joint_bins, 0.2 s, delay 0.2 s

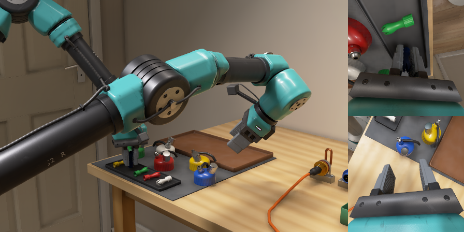R joints -7 65 35 20 98 -128, 769 -108 986, -34 60 -73, 71 67 22, 50. L joints -13 40 112 -33 37 114, 598 157 887, 1 0 -100, -96 29 -1, 14. Camera -9 -993 1366, 53 81 -26, 83 -55 -1

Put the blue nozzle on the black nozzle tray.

128 128 128 128 128 128 136 128 129 129 127 127 129 1
